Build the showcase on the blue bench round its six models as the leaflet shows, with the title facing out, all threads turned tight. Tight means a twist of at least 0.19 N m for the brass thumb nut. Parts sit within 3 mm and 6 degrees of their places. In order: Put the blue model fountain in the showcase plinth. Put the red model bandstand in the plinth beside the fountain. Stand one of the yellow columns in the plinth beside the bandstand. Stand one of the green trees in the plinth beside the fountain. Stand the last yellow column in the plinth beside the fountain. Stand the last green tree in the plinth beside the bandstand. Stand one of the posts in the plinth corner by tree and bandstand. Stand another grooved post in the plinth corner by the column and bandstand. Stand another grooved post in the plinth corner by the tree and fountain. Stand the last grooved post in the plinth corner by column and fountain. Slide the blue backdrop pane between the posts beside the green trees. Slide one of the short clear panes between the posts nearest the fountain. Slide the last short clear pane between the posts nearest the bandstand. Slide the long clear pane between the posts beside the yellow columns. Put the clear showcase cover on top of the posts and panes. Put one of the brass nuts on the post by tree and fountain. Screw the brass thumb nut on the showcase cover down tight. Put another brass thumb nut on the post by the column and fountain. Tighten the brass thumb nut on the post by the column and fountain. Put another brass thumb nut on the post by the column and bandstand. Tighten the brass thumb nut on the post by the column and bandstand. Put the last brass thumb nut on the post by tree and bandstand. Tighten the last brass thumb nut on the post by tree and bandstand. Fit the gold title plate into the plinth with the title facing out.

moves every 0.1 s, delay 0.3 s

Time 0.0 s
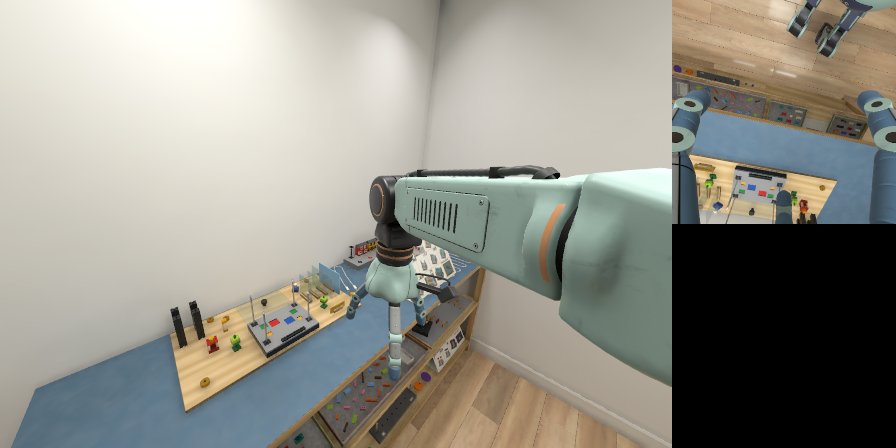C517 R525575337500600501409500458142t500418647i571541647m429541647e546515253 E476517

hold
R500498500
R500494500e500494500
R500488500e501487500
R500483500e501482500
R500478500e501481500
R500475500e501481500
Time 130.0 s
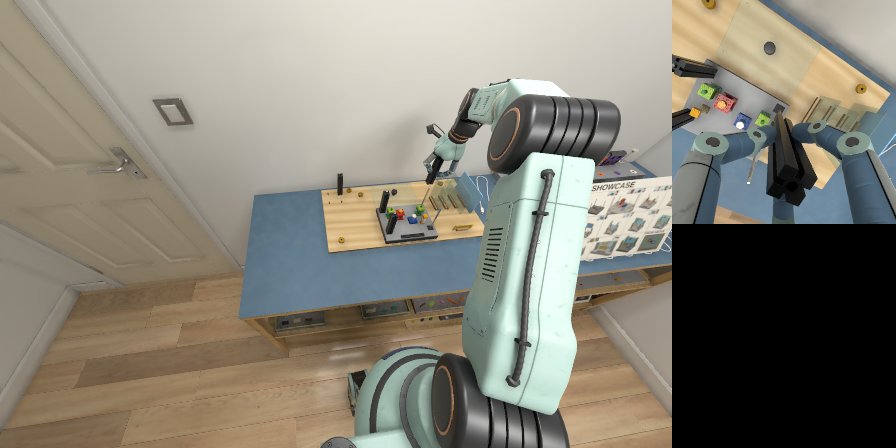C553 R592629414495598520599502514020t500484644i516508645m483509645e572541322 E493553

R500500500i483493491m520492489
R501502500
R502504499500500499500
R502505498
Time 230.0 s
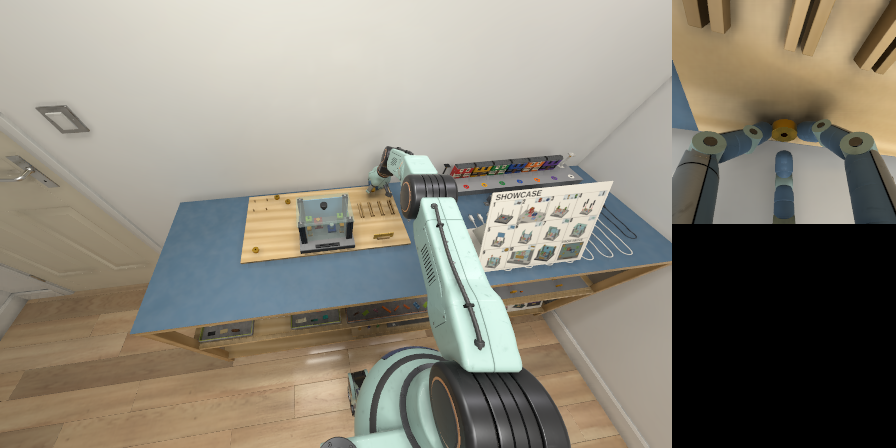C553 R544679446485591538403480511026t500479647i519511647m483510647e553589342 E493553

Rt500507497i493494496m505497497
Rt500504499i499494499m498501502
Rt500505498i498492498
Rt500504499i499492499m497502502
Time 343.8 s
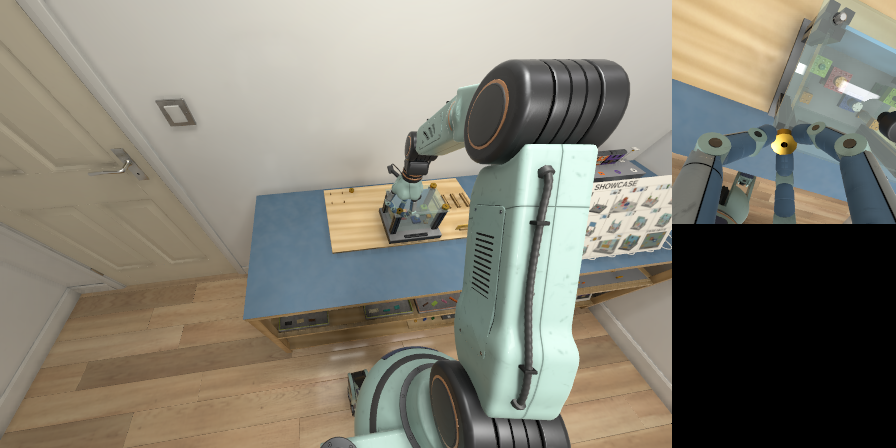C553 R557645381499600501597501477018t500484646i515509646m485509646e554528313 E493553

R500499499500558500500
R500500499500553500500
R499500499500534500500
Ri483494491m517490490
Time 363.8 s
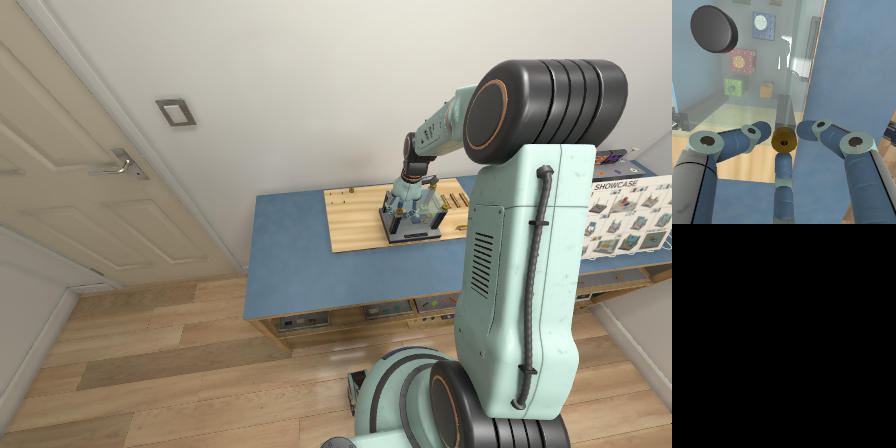C553 R557645381500600500473500404028t500478646i519511647m481510647e554528313 E493553

R500500500500513500500t500504498i493496497m506497497
R500500500500520500500t500512494i483491491m516490491
R500500500500536500500t500519489i474486483m524484484
R500500500500551500500t500520489i473486482m525484483
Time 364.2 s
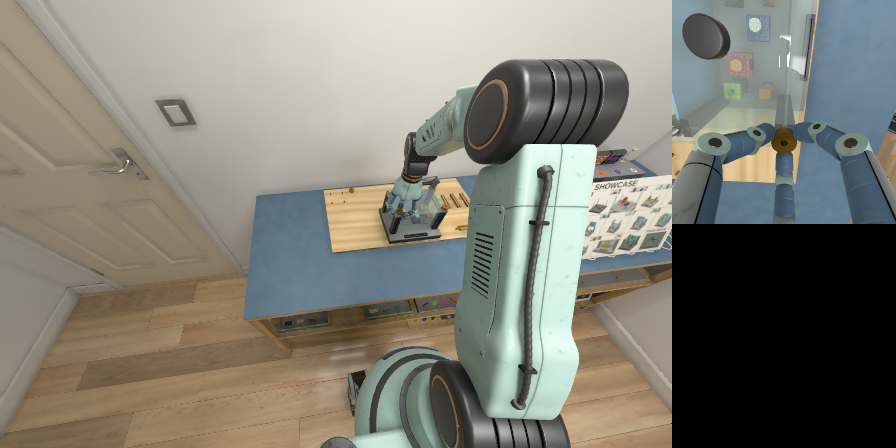C553 R557645381500600500462500408021t500482647i516509647m484511647e554528313 E493553

R500499500500557499500m524485483
R500499500500558499500
R500499500500558500500m524486484
R500499499500558500500
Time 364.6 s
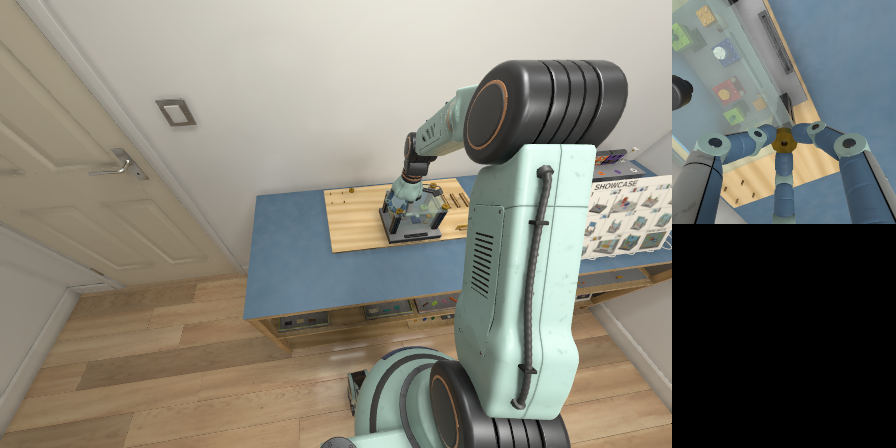C553 R557645381500600500412500452018t500484646i515508646m485508646e554528313 E493553

R500499500500559500500
R500499500500558500500
R500499500500559499500
R500499500500558499500
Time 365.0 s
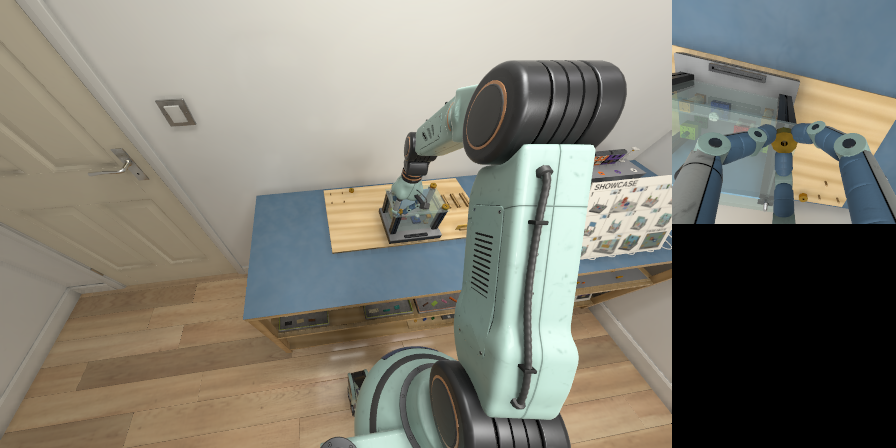C553 R557645381500600500407500537018t500483646i515508646m485508646e554529314 E493553

R500499500501557500500
R500499500501558500500
R500499500500559500500
R500499500500558500500
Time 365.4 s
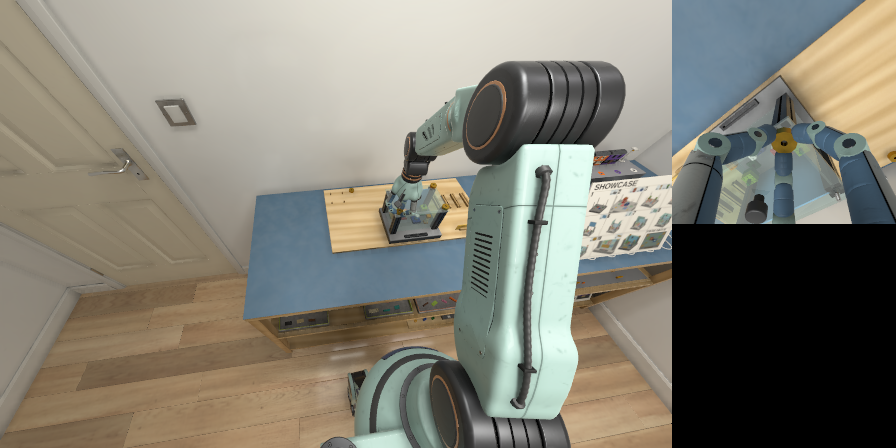C553 R557645381500600500469500595018t500483646i515508646m485508646e554529314 E493553

R500499500500559499500
R500499500500556499500
R500499500500546500500
R500499500500535500500
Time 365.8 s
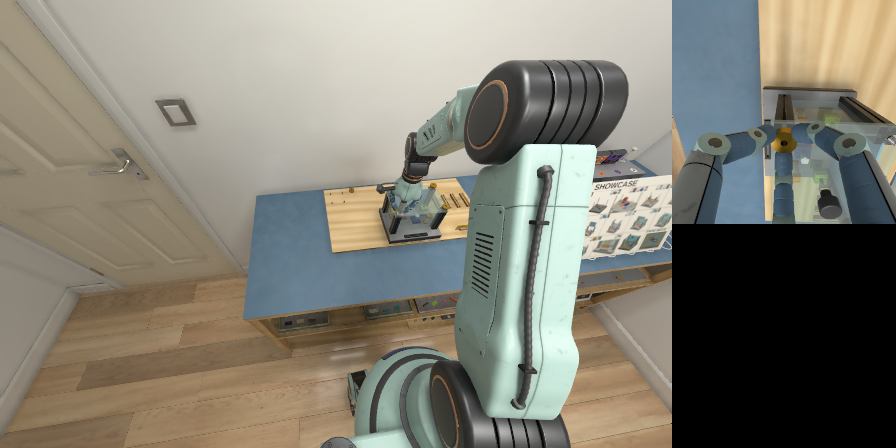C553 R557645381500600500554500584018t500483646i515508646m485508646e554529314 E493553

R500499501500529500500
R500499501500527500500
R500499501500527500500i472488482m522486485
R500499501500528499500
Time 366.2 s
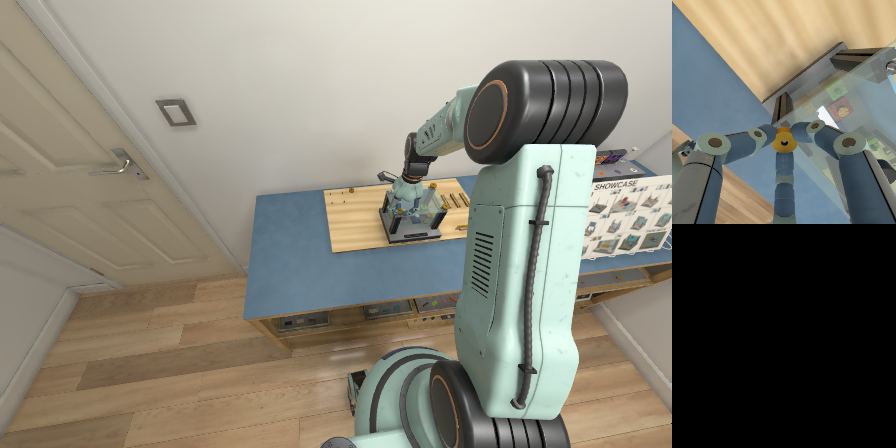C553 R557645381500600500591500541018t500483646i516507646m486509646e554529314 E493553

R500499501500528499500
R500499501501528500500i471490482m521484485
R501499501501528500500
R501499500500527500500i471493482m520480484
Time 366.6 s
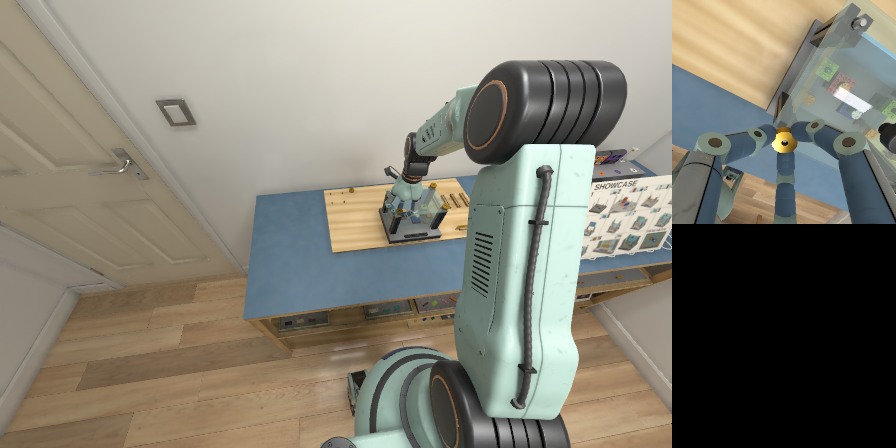C553 R557645381500600500600500501018t500483646i516506646m487511646e554529314 E493553

R500499499500528500500
R500499499500528500500t501519489i472497483m519477483
R500499499500527500500i471499484m517475484
R500499499500526499500t501518490i470501484m516473484
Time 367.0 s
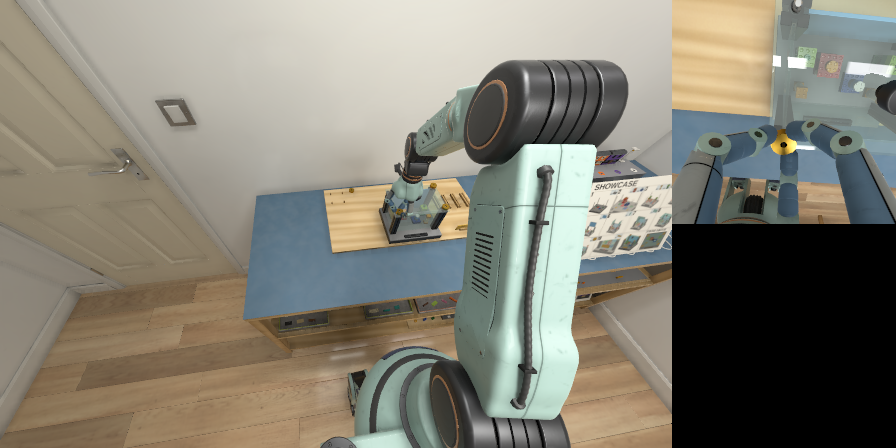C553 R557646381500600501592501460017t500484646i515501645m489514646e554528313 E493553

R500499498500520499500
R500499498500514500500t501518490i470502484m515471484
R500499498500510500500t501518489i469503483m514471483
R500499498500509500500t501518489i469504483m514470483
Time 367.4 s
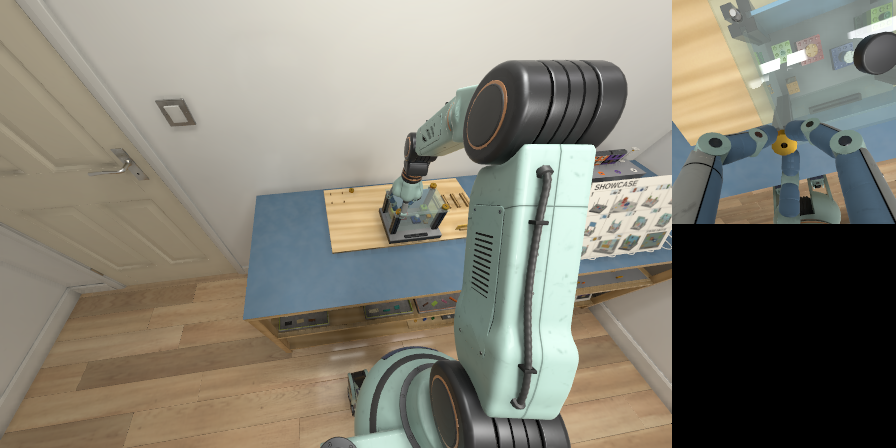C553 R557646381500600501572500430017t500484645i515501645m489514645e554528313 E493553

R500500499500499500500t501518490i469505484m514469483
Rt501518490
Rt501518490i469506484m514468482
Rt501518490
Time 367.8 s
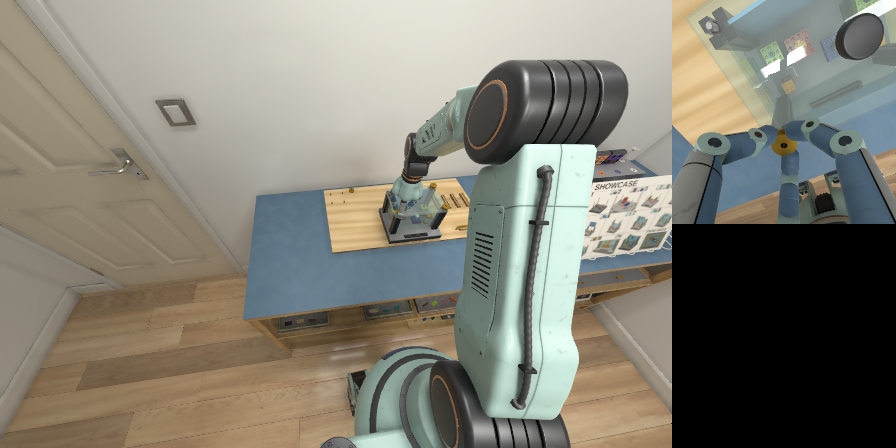C553 R557646381500600501566501425017t500484645i515502645m488514646e554529313 E493553

Rt501518490
Rt501516492i473500486m518476484
Rt500507497i490498495m508491495
Rt500499500i501500500m501501500
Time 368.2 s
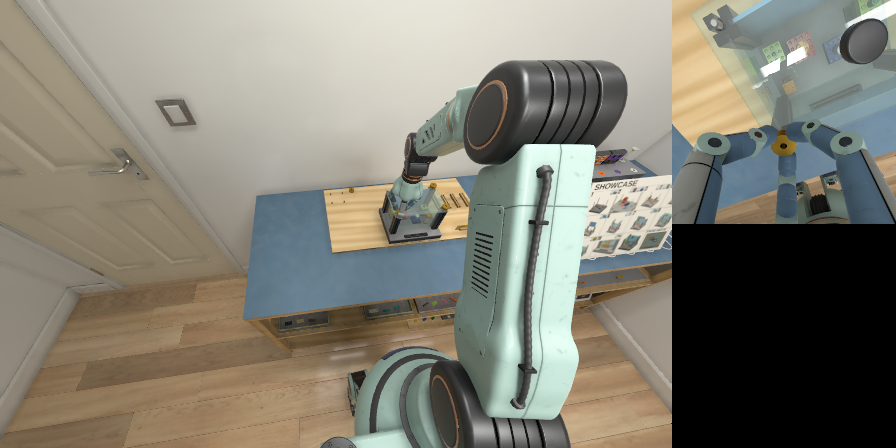C553 R557646381500600501567501426017t500484645i514503645m486512646e554529313 E493553

Rt500497500i502502500m498502500
Rt500496500i503503500m496502500
Rt500494500i505507500m493501500
Rt500494501i506509501m494500501
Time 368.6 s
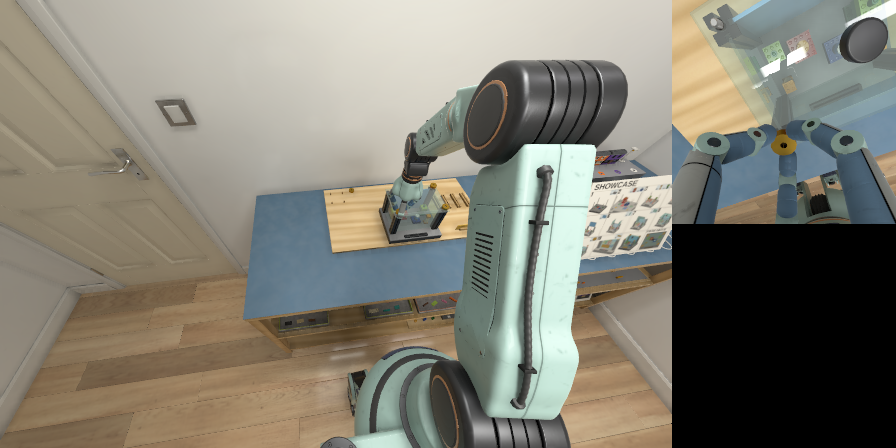C553 R557646381500600501567501426021t500482646i517502646m486514646e554528314 E493553

Rt500496501i504508501m496499501
Ri501504501
Rm499499500
hold
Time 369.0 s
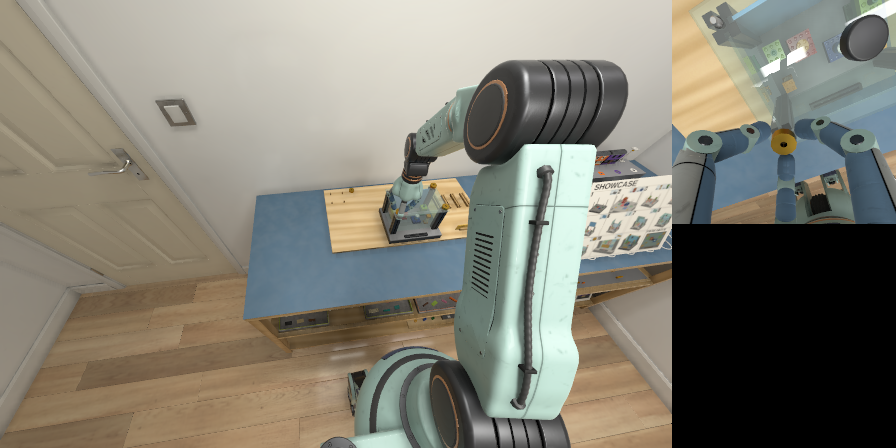C553 R557646381500600501567501426033t500476646i522511646m479514647e554528314 E493553

hold
R499489502500498500500t500498500i501501500m499500500
R498479504501493501500
R495482508502483502500
R492491513502474502500
R490497517503468502500
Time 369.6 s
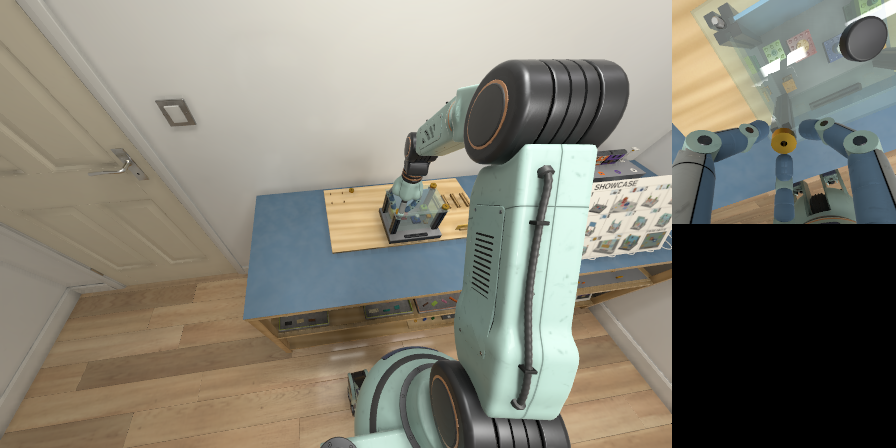C553 R557642381500600501569501427035t500474647i522512647m478513647e554527312 E493553

R490500518504466502500
R490501517504465502500
R489500517505465502500
R489500517506465502500
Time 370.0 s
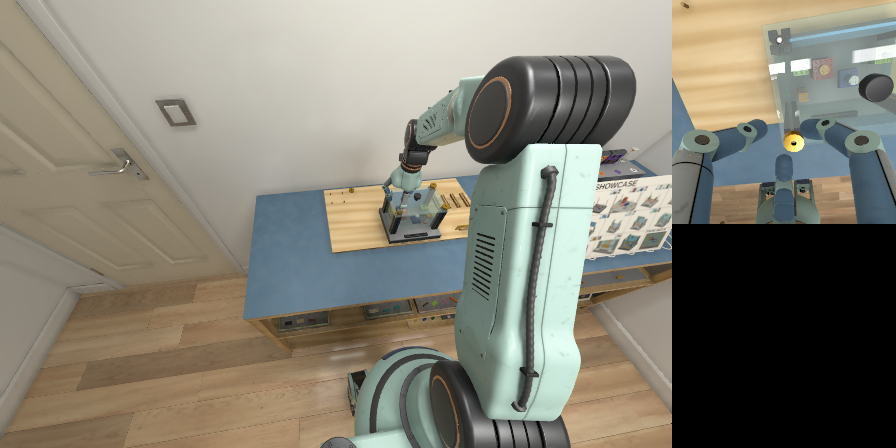C553 R553639387496600504592505461037t500473647i523513647m478513647e553528313 E493553

R490500517506465501500
R490500517507465501500
R490501517507465501500
R489500518508465500500
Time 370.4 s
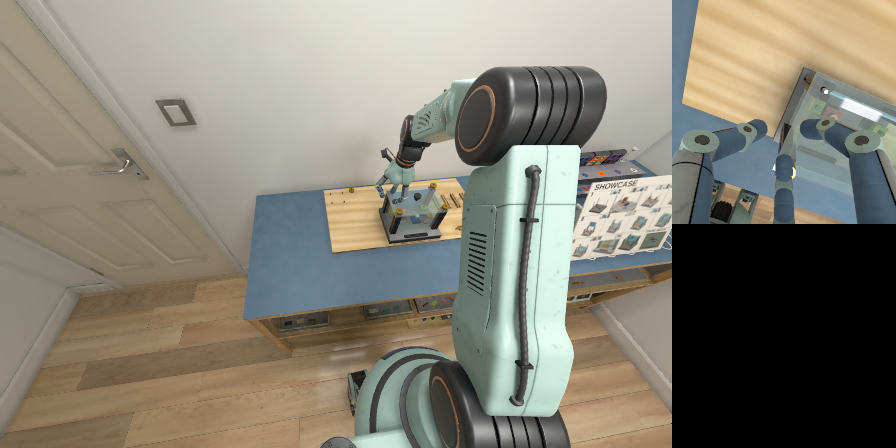C553 R548639395491599508599508514037t500473647i523513647m478513647e553532317 E493553

R489500518508465499500
R489500517508466499500
R489501517509466499500
R490501517510465499500
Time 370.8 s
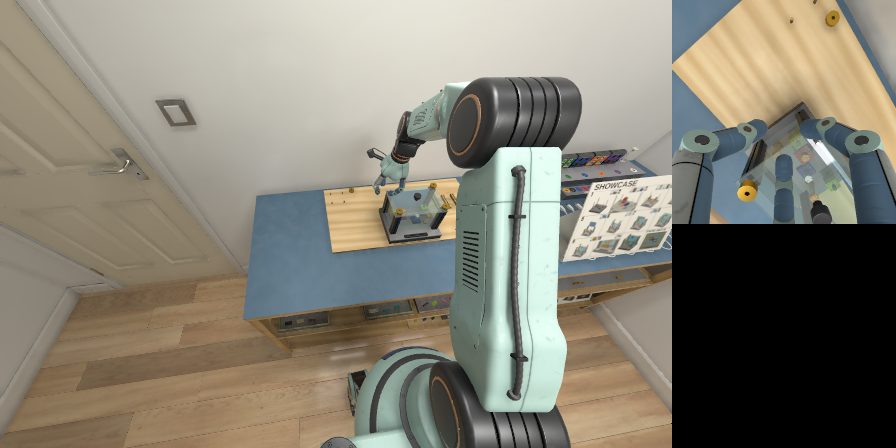C553 R544639403485598512578504562037t500473647i523513647m478513647e552535320 E493553

R490500517510466498500
R489500518510466498500
R489500518510466498500
R490501517511467497500
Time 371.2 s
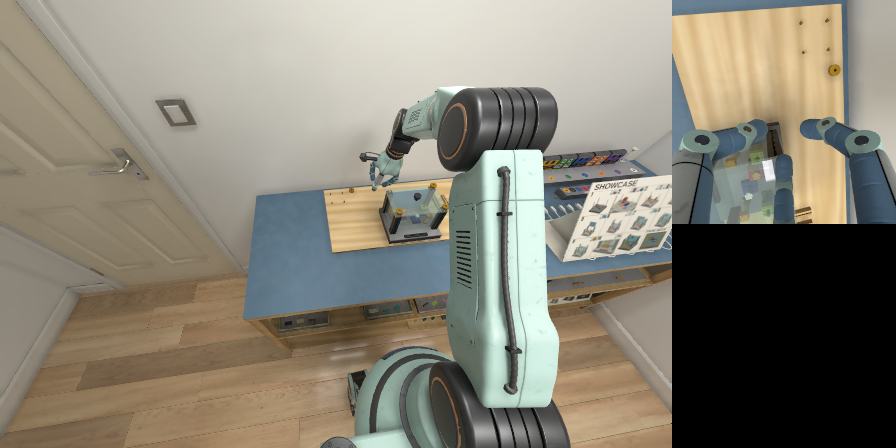C553 R539639411480597517537492593037t500473647i523513647m478513647e551540323 E493553

R490500517512466497500
R490500517513466496500
R489500518513467496500
R489501518513467496500
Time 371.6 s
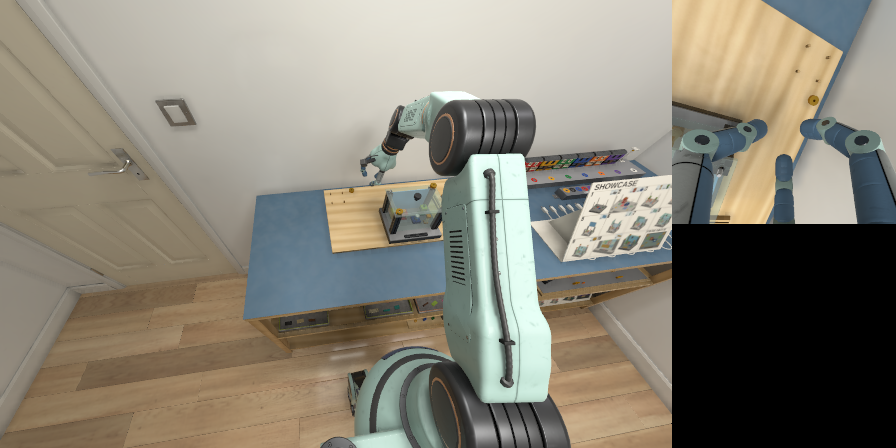C553 R534639418475595520487476596037t500473647i523513647m478513647e551545327 E493553

R489501518514467495500
R490500517514467495500
R489500517514468495500
R489501517515469494500
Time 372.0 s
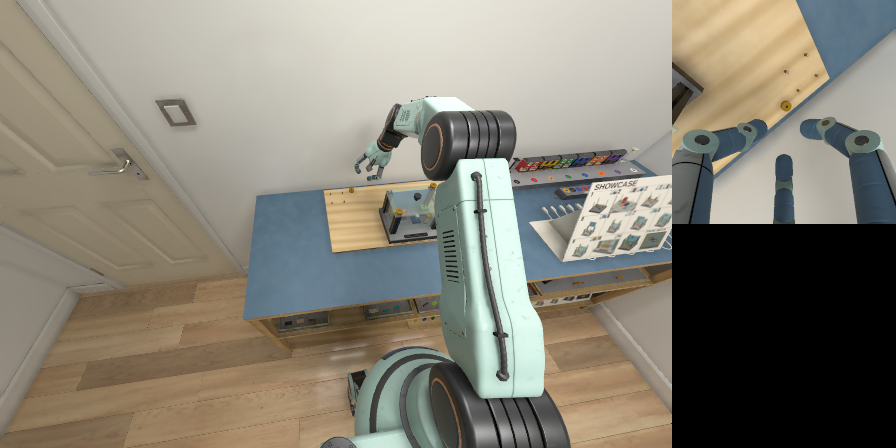C553 R529639426470592524442462572037t500473647i523513647m478513647e550551331 E493553

R489502518516469494500
R490503517516469494500
R490505517516469493500
R490510517516470493500
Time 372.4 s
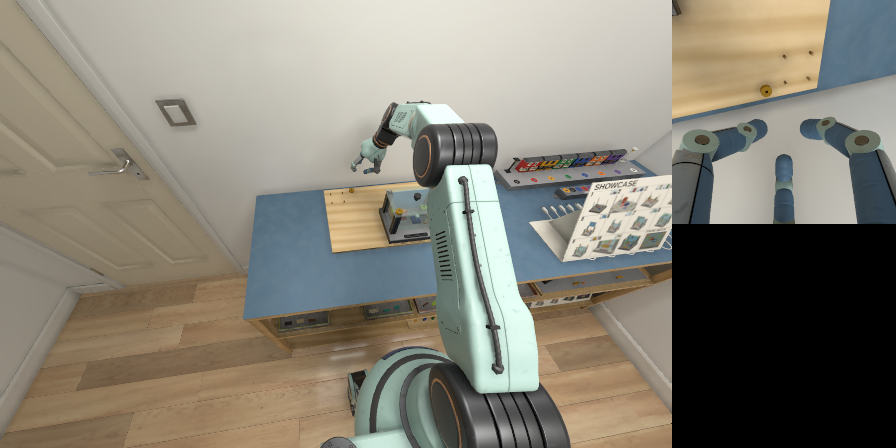C553 R524639434465589528413458526037t500473647i523513647m478513647e549558334 E493553

R490518516515472493500
R493536512511480495500
R497552506507490498500
R499556502503496500500
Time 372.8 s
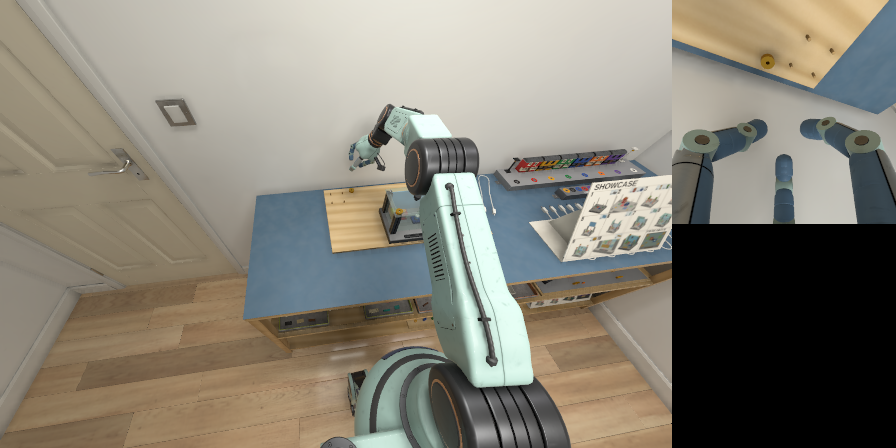C553 R520642441460586532409467475037t500473647i523513647m478513647e548569338 E493553

R500548500501499500500
R500537500
R500526500
R500514500
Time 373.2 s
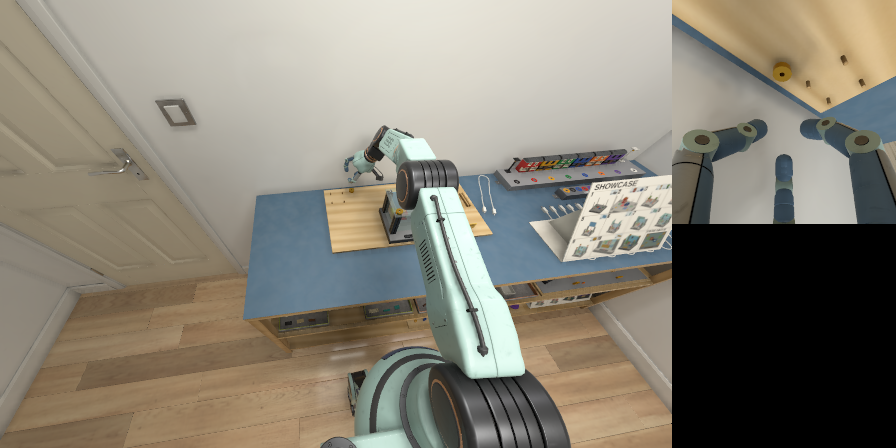C553 R518663444458585533413473459037t500473647i523513647m478513647e548584341 E493553

hold
hold
R500500499
hold
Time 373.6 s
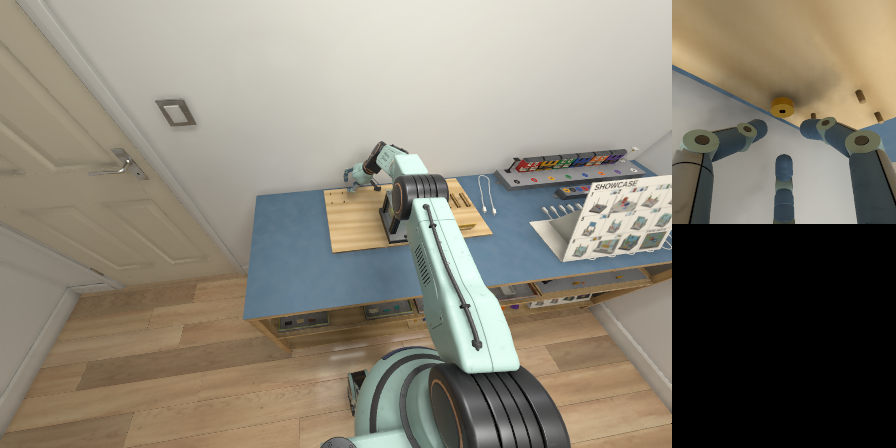C553 R518673444458585533413473459037t500473647i523513647m478513647e548590342 E493553

hold
R501507501
R501513501
R501515501
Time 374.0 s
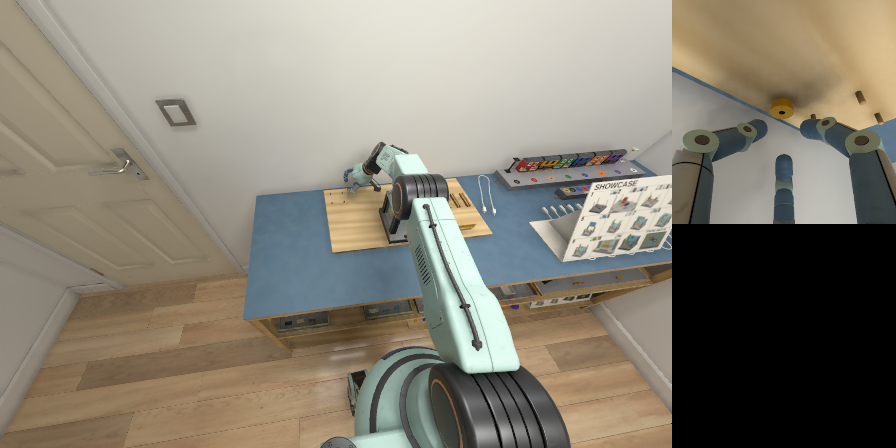C553 R518673444459585533413473459037t500473647i523513647m478513647e548589342 E493553

R500511501
R500507499
R500502500
hold
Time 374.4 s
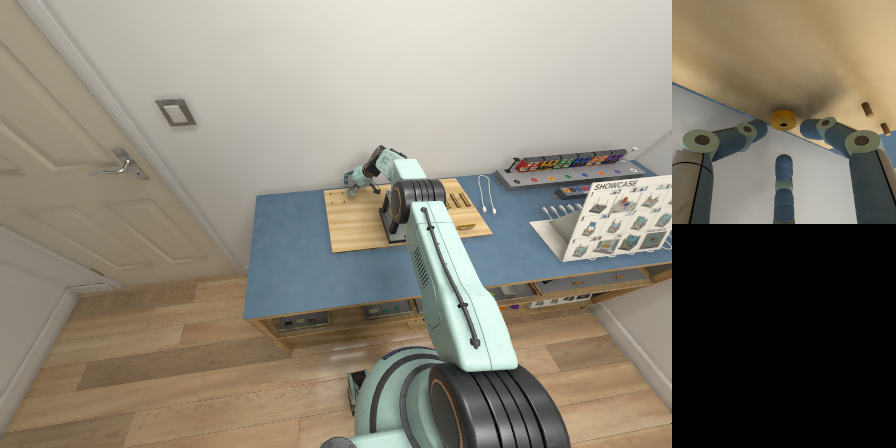C553 R518678444459585533413473459037t500473647i523513647m478513647e548595342 E493553

hold
Rt500504501i496498500m505497500
Rt500504500
Rt500505500i496498500m505497500
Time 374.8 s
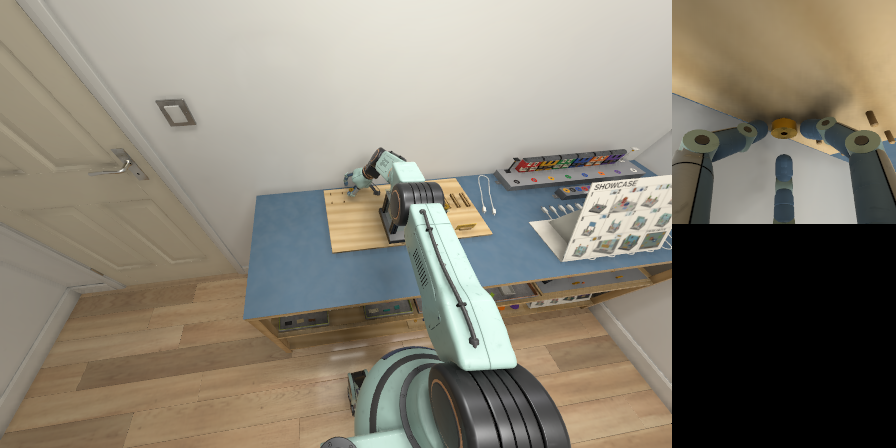C553 R518679444459585533413473459036t500474646i523513647m478513647e548595342 E493553

Rt500506500i496498500m504498500
Rt500502499i498499499m503498499
Rt500504498i494496497m506496497
Rt500504497i493494496m507496496
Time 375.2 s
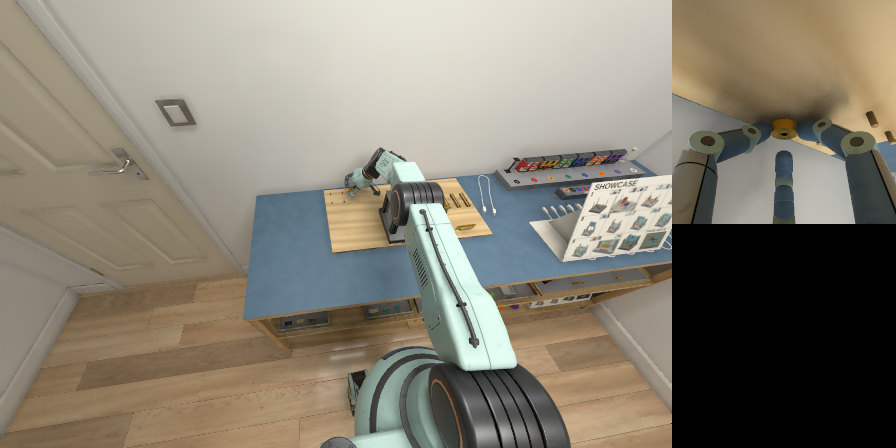C553 R518679444459585533413473459027t500479647i519511647m483510647e548596342 E493553

Rt500505498i494495497
Rm502499499
Ri496495498
hold
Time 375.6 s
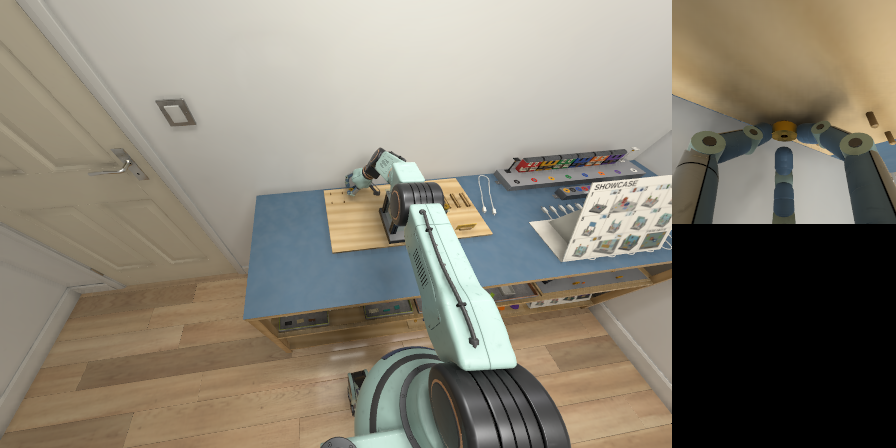C553 R518679444459585533413473459019t500480646i517511646m489506644e548596342 E493553

R500498500
R500489500
R500477500i497494498
R502463499
R503456497
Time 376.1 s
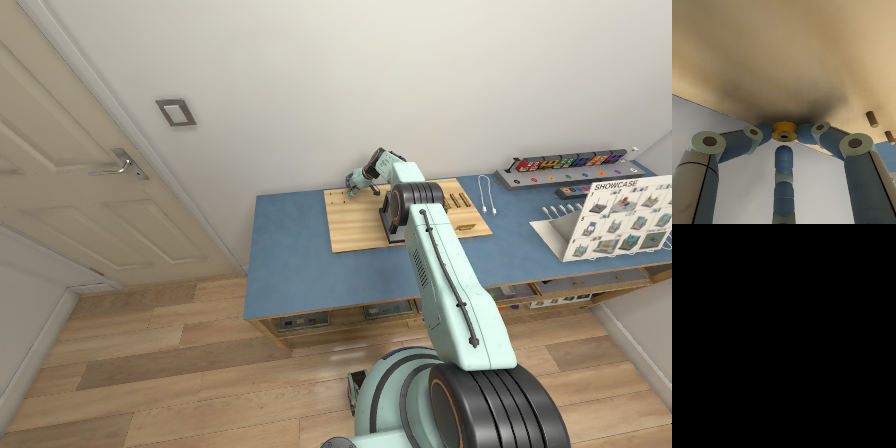C553 R518678444459585533413473459019t500480646i516512646m490506644e548594342 E493553

R506449493500500499500
R510447489
R515448484i496493498m501500500
R521454477t500506498i495492497m502499499
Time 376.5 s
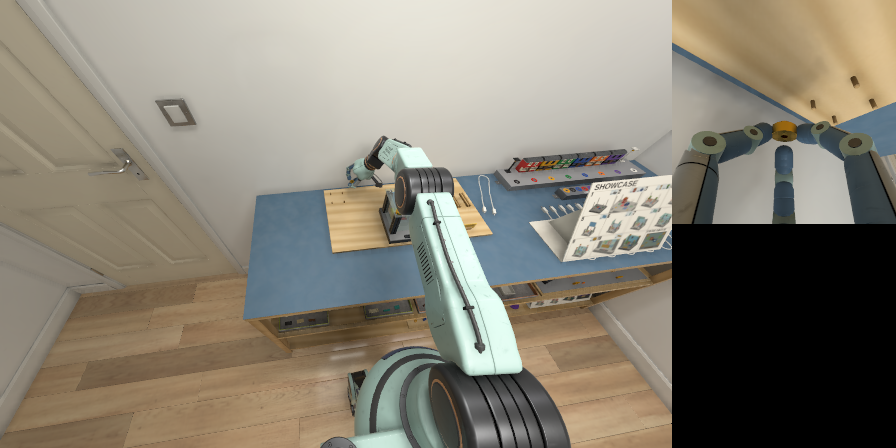C553 R519662443459585534413473459019t500480646i517511646m490506644e549576340 E493553

R528466470500501499500t500507497i494491496m503498498
R534478464t500508497i492491495m504497498
R537489460499501498500t500509497i491490495m505497498
R538496460499501498500t500510496i490489494m505497498
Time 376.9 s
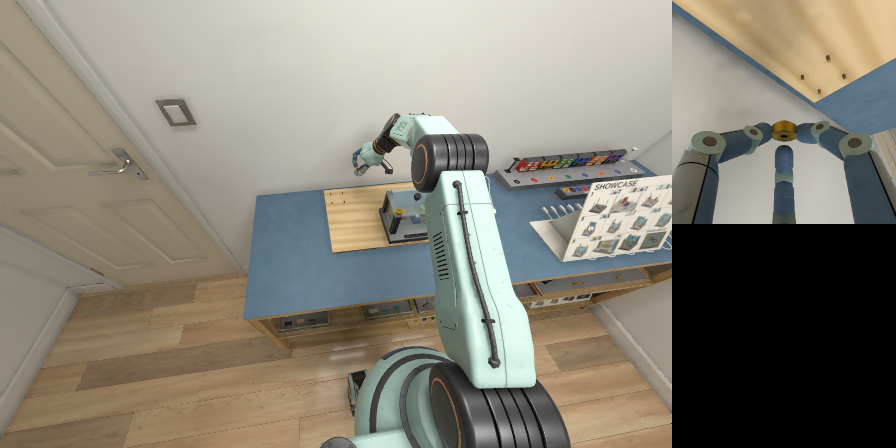C553 R527641435460585534412474460018t500480646i517511646m491506643e553553332 E493553

R534500465
R529501469499501499500
R522501477i491488494m500500499
R515500484500500499500
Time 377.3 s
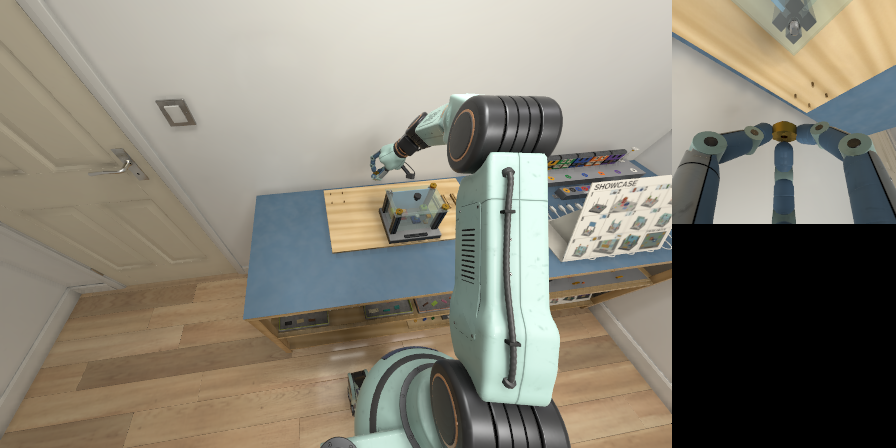C553 R543636418462586535411476462013t500480646i516511646m496502641e560537321 E493553

R508500492500500499500t500508496i494489495m498502501
Rt500506498i498492498m494503504
Rt500504498i499493498m493504504
hold
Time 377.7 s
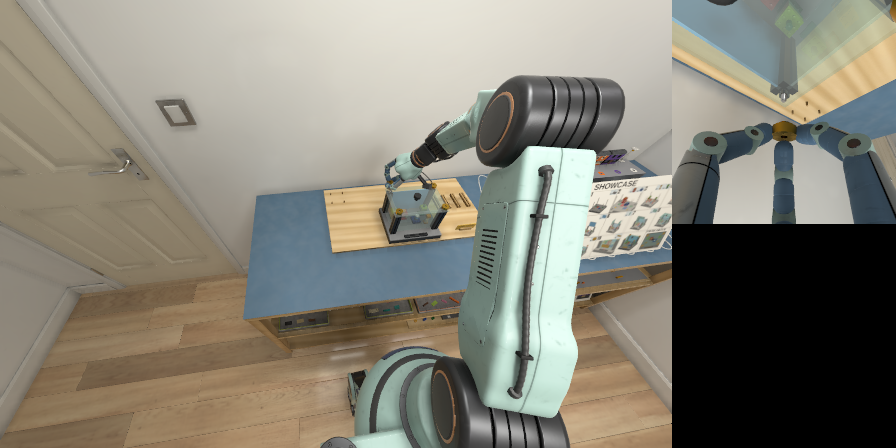C553 R552636409463586536410477462013t500480646i516511646m496502640e562533317 E493553

R500501500m498501501
R501502500i496494498
R501504500
R501506500
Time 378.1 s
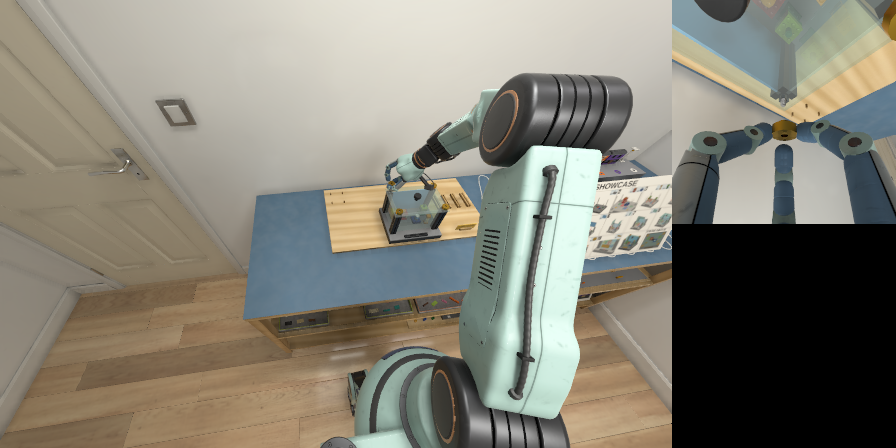C553 R552637409464586535410477463019t500480646i518510646m490506644e562533317 E493553

R501506500
R501506500
R501506500
R501505500
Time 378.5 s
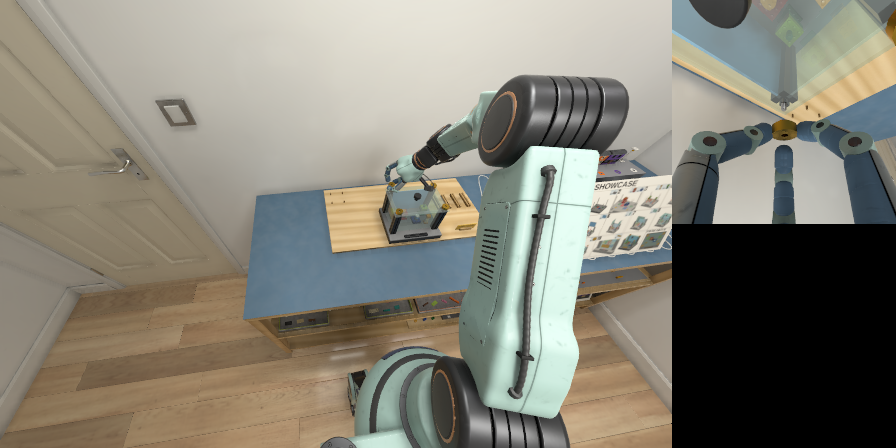C553 R552639409464586535410478463019t500480646i519510647m490506644e563534318 E493553

R500504500
R500504500
R500505500
R500505500
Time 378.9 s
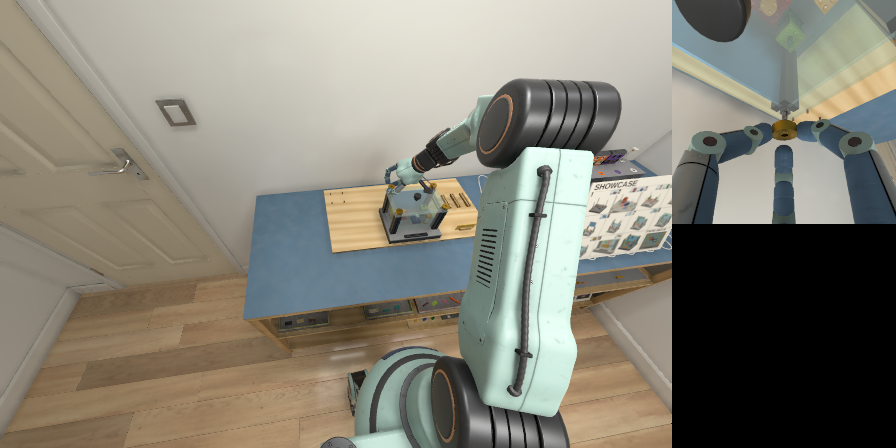C553 R553641409464586535410477463019t500480646i519510647m490506644e563535319 E493553

R500504500t500504499i494494497
R500503500
hold
hold
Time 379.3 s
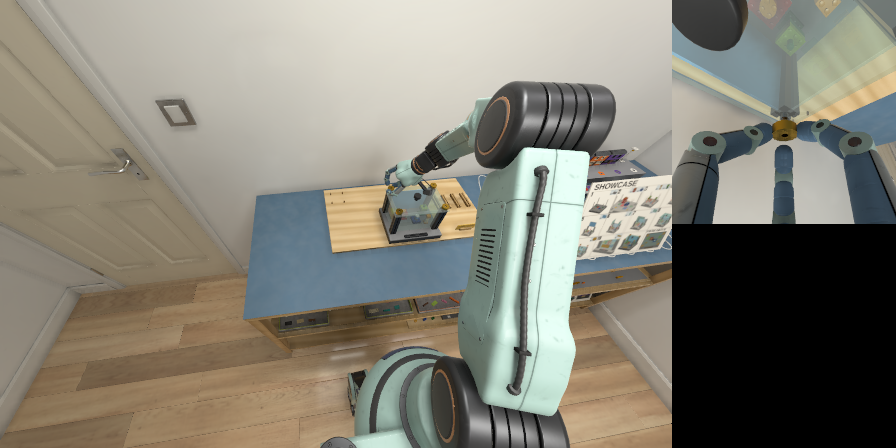C553 R553643409464586535410477463019t500480646i518510646m490506644e563536320 E493553

Rm501500499
Rt500502499i498497499
Rt500499500i501500500m499500500
Rt500497500i503501500m497502501
Rt500495500i505502500m495503501
Rm495503501
Rt500498500i502501500m493504501
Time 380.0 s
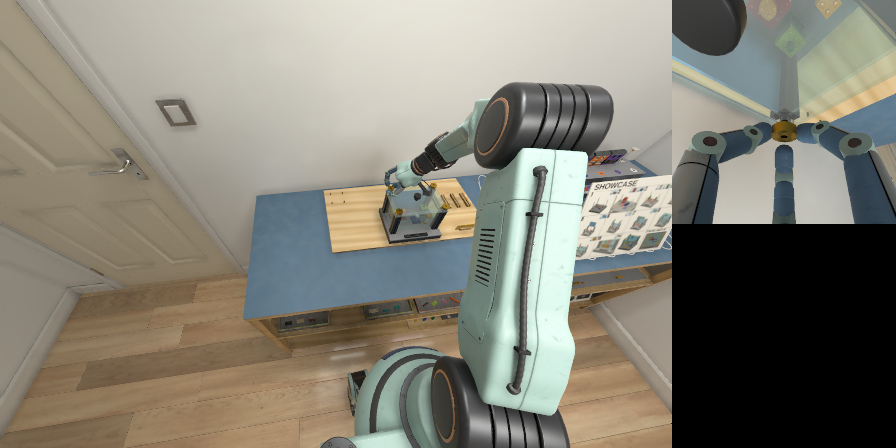C553 R553643409464586535410478463020t500479646i518511646m490506643e563536320 E493553

Ri501500500m493504501
Rm494504501
R500500500499495497500m496503501
R500500500498489494500m497502501
